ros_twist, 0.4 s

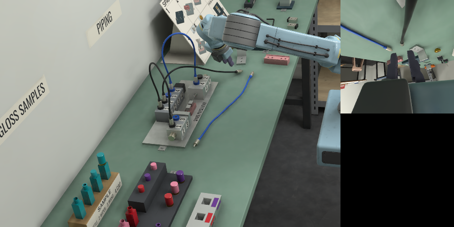R 543 -171 881, -16 -40 -90, 86 -50 7, 21. Base. Camera -4 1584 1901, 35 -76 -55, -93 -33 -15

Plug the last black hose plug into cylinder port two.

twist: {linear: {x: -0.009, y: -0.053, z: -0.061}, angular: {x: -0.15, y: 0.22, z: 0.23}}
gripper: {position: 0.021}
cmd_vel: {linear: {x: 0.000, y: 0.000}, angular: {z: 0.000}}
